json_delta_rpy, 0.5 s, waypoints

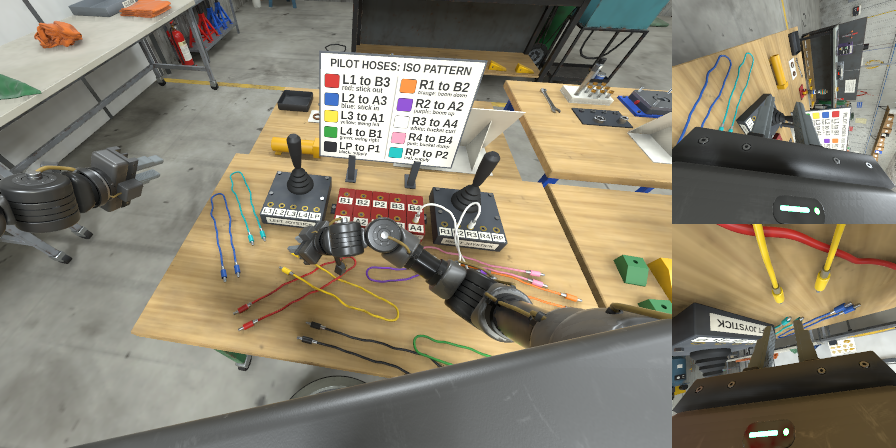R 534 25 68, 47 57 -67, -77 63 0, 27. L 635 301 304, 83 -35 -44, 20 -56 81, 27. Base. Head -10 53. Camera 123 -13 692, 59 -11 -80, -18 -98 0

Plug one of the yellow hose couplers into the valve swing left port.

{"right": {"position": {"x": -2.1, "y": -1.2, "z": -50.9}, "rotation": {"roll": 0.0, "pitch": -0.1, "yaw": -2.4}}, "left": {"position": {"x": -0.1, "y": -0.1, "z": 0.1}}}
